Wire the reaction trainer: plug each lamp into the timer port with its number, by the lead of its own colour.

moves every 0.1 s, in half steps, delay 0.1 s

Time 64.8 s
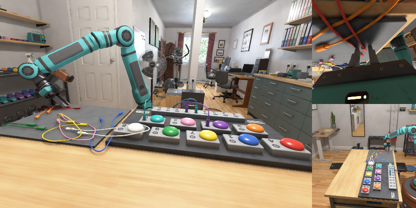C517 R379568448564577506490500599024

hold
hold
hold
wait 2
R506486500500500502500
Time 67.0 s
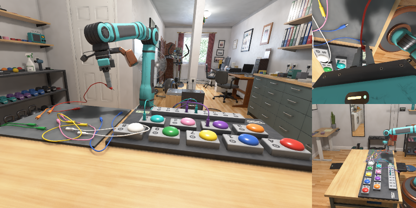C517 R451535429510599504470499595010

R635484464487488532500
R635484466487488532500
R635486464485488532500
R635486464485486532500
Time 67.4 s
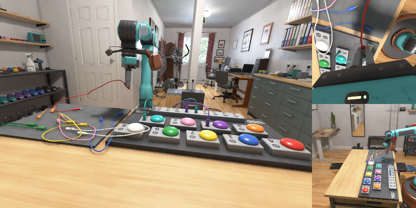C517 R474532423490599497463499593010

R637486464485486532500
R641484464485486532500
R645484462483486533500
R651484461483486533500
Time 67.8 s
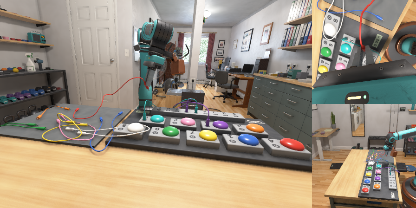C517 R497530417471595487456499590010

R655484463481486531500
R663484465481486531500
R667484473481488531500
R672486483481488531500
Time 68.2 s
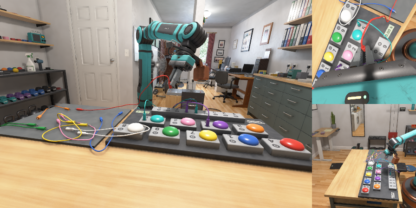C517 R524527411456586474449500586010

R672490495483488529500
R670494513483488525500
R663512529485490520500
R647546537487492518500
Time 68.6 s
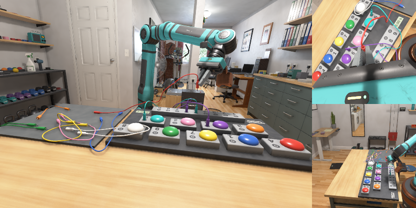C517 R553527411445575463444500583010

R621582536490494514500
R585604525494496510500
R551604516
R522582509
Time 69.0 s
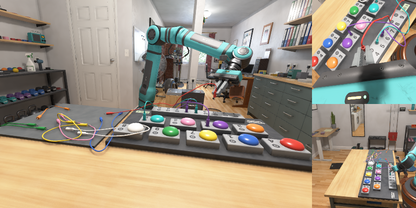C517 R570542416441569458442500581010

R508554506
R502528504
hold
hold
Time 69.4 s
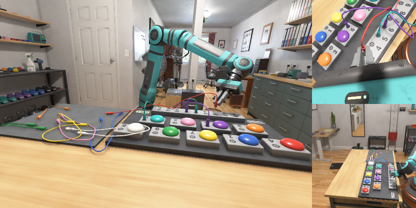C517 R571549416441569458442500581010

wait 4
R496496504
hold
hold
hold
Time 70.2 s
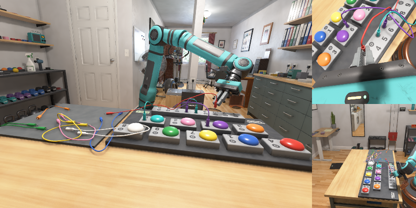C517 R571549416441569458442500581010

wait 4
R484500504
R470504507500500498500
R452508511
R448510512
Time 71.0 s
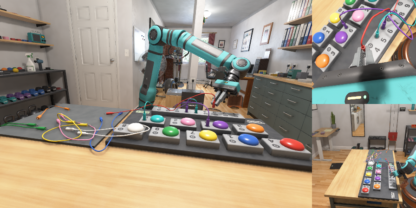C517 R567550417442570458442500581010

R458514509
R476514507
R490516504
R496514502
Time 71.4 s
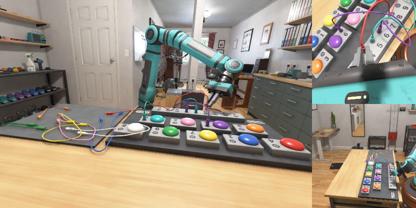C517 R562553418442570458442500581010

R498514502
R498512502
R500508502
hold
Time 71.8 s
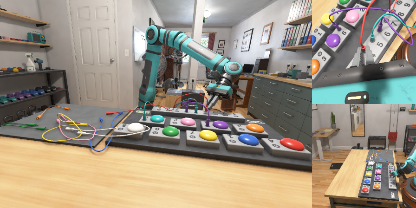C517 R562555418442570458442500581010

hold
R498506502
R498514502500500498500
R498520502
R498522502
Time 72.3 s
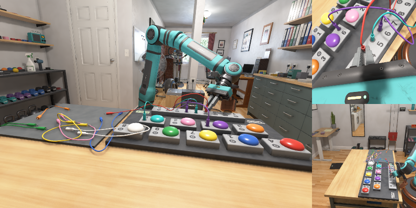C517 R562556418442569458442501581010

R498522502
R498524502
hold
R498516502
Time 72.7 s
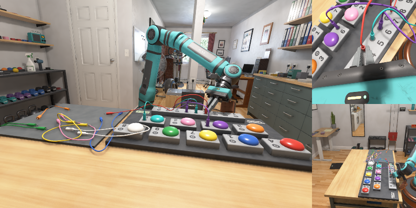C517 R562558418441569457442501581011

hold
hold
hold
R498504502
R500498502
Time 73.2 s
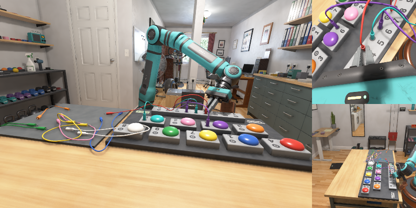C517 R562559418441569457442501581010

R500496502
hold
hold
R500496504500500498514
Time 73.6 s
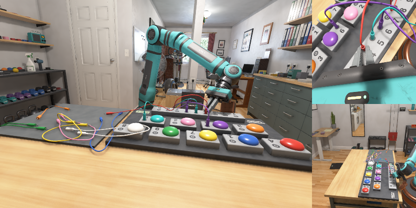C517 R562559418442570458442500581010

hold
R506490508
R514476512
R523446517
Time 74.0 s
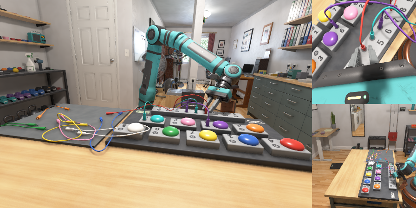C517 R562558418442570458442501581024

R523414521500502500500
R503384518504514494500
R476372511508532486500
R434392506513552474500
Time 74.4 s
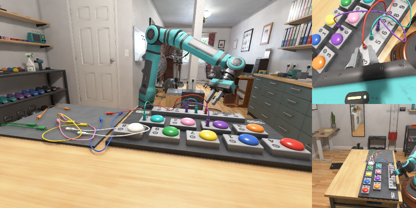C517 R565544421442571461445501584024

R402428507515568464500
R384468510515578454500
R382490510510584448500
R388500509504586444500
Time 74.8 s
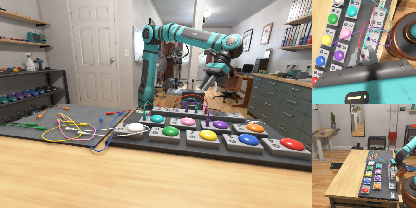C517 R549533422450586489481501598024

R394504509498588444500
R396504509490590448500
R398506507485594456500
R398506507481598465500
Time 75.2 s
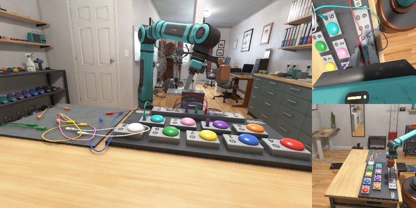C517 R531534423480598507533500594024

R396506507481602475500
R394506507483604483500
R394506507486606490500
R394508505488606494500
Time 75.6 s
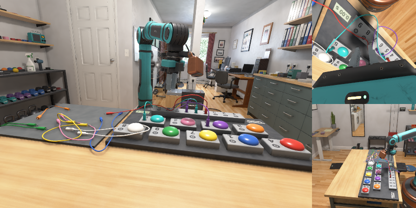C517 R514535424499600503581499559024

R394508507488606498500
R394508507484606500500
R394508507478606503500
R392506507470604509500
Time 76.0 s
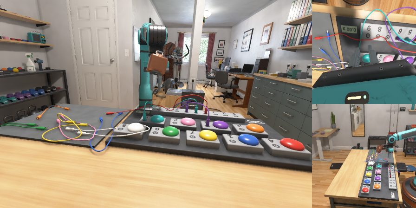C517 R496537425501600495600499499024

R392506507464602515500
R390506507459598525500
R390508505455596533500
R388508505457594543500
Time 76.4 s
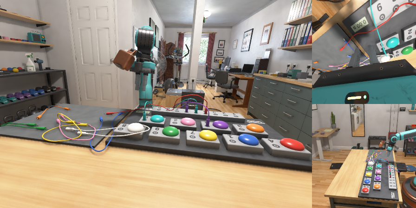C517 R478538426485597479582500442024

R384512506461590549500
R380524504470586553500
R380538506476582553500
R398558505485570544500
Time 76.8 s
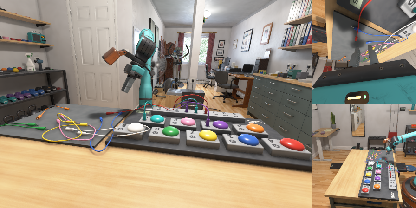C517 R458542427449583477541500409024

R422568504491556536500
R452564501497534522500
R474548501
R490526502
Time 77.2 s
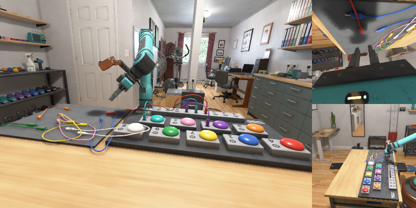C517 R445553427430571492511499401024

R496510502
hold
hold
hold
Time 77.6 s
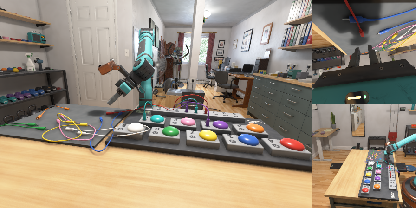C517 R444555427429570493510500400024

hold
hold
R502500502
hold
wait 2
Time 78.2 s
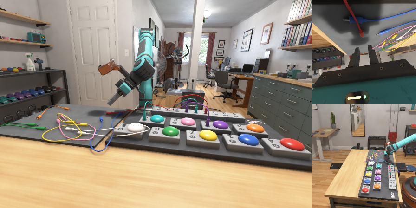C517 R444555427429570493510500401024

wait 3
R498510500500502500500
R496526500500504496500
R494548498502504492500
R494560500502506490500
R494558502
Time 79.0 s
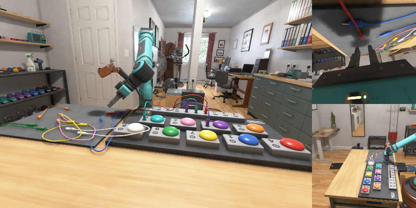C517 R444560427431572494508500400024

R498544502
R500524502
hold
hold
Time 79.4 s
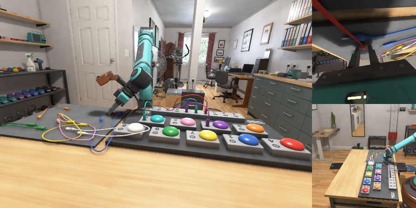C517 R443568427432573496507500400024

hold
R500498502500500498475
hold
hold
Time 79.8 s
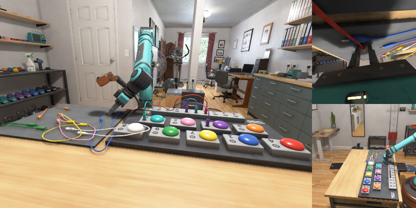C517 R443568427433574496507500400011

hold
hold
hold
R504486500
R508472500500500498500
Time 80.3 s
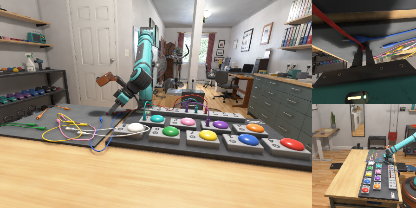C517 R443568427433574496507500400010

R514448498502498484500
R520432497503498464500
R524418497506498436500
R530410495507498418500
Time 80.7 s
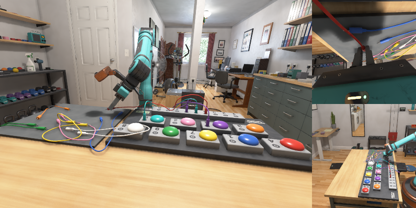C517 R446558426446584497507501400010

R548396489505494418500
R569386480504492432500
R603394473503488456500
R631416466503486474500
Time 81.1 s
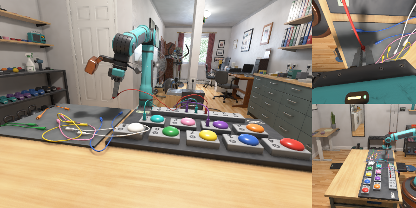C517 R456541423485599498512500401010

R655448461502486486500
R667474457502484490500
R671492457502484490500
R673500457504482490500
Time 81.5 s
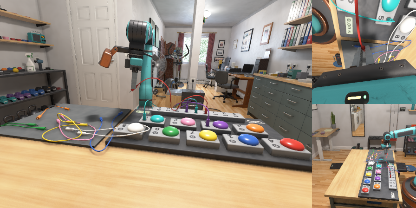C517 R483534416492600498521500402010

R673502457504482490500
R673502457504482490500
R673502457504482488500
R673504457504482488500
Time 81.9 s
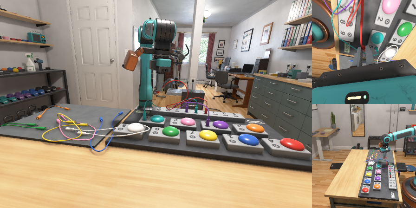C517 R511534408498600500531501405010

R671504453504480488500
R668502447504480490500
R662502435504482490500
R656502423504482490500
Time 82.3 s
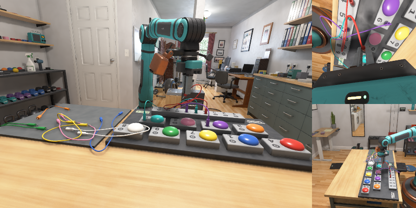C517 R539534399504600503542501409010

R645502407504484490500
R635502394504484492500
R622502380504486492500
R612504370504486492500
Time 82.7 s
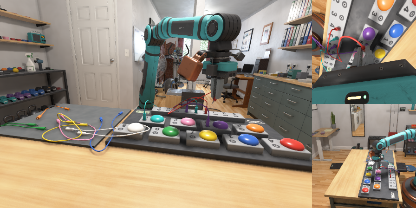C517 R563534382508599506551501414010

R600510367510488484500
R590520371517490471500
R573536394531494451500
R556548418542496435500
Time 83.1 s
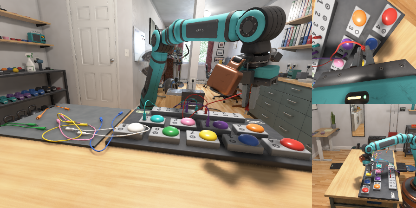C517 R579537360521596516557501418010

R536556445546498431500
R525556463542498439500
R515552480531500457500
R508542490517500475500
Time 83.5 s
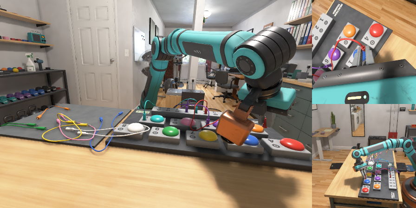C517 R584547352553576538558500419010

R504524498508500490500
hold
hold
hold
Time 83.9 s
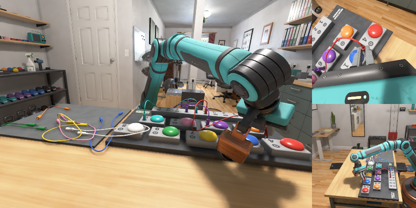C517 R584550351556573540558500419010

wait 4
R498496504
hold
hold
R498496502
hold
hold
R512498500
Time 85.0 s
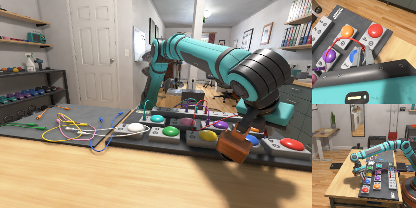C517 R584550351556573540558500419010

R528500499
R544502497500500498500
R548504499
R538508499
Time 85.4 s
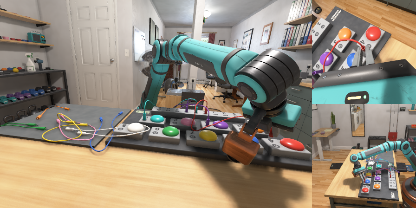C517 R590551351556572540558500419010

R524512501
R510514500
R502514502
R498512502
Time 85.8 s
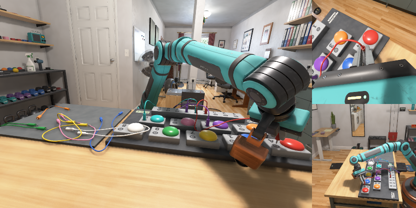C517 R593554350556572540558500419010

R498512502
hold
hold
hold
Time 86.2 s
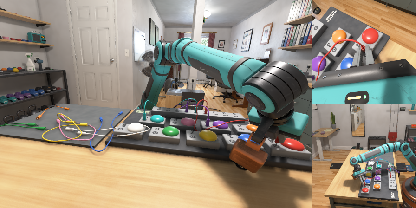C517 R593555350557572540558500419010

hold
R498498502
hold
R498504502
R498512502
R498518504
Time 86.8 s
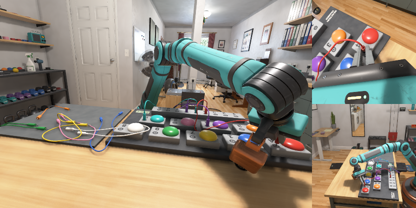C517 R593556350557572540558500419010

R500520504
R500518504
R500518504
R500516504
